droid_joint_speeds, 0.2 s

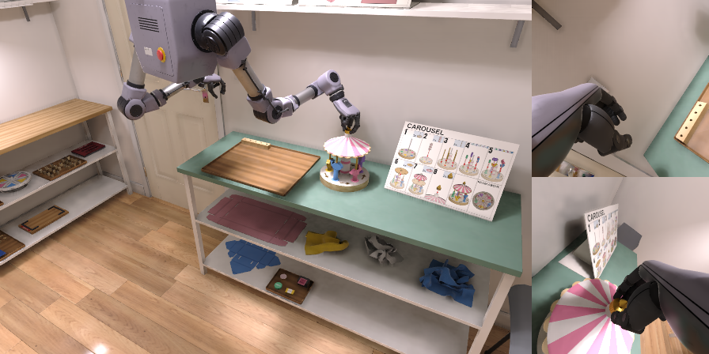R joints 26 0 71 -38 -94 83, 546 -376 251, 0 -1 -100, 6 -100 1, 18, tips 12 28 124, 22 60 125, 5 62 125, -12 43 56, -28 40 51. L joints -28 9 136 0 -50 0, 382 303 305, 36 12 -92, -93 13 -35, 25, tips 15 -27 124, 22 -67 125, 5 -67 125, -11 -40 66, -27 -37 59. Torso joints 730. Base. Camera -674 -1148 885, 58 62 -52, 71 -70 -4

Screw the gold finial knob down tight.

[0.00, 0.00, 0.00, 0.00, 0.00, 0.00, 0.96, -0.031, -0.120, 0.053, 0.001, 0.057, 0.026, 0.000, 0.057, 0.029, 0.000, 0.000, 0.000, 0.000, 0.000, 0.000, 0.00, 0.00, 0.00, 0.00, 0.00, 0.00, 0.74, 0.000, 0.000, 0.000, 0.000, 0.000, 0.000, 0.000, 0.000, 0.000, 0.000, 0.000, 0.000, 0.000, 0.000, 0.000, 0.000, 0.000, 0.000, 0.00]
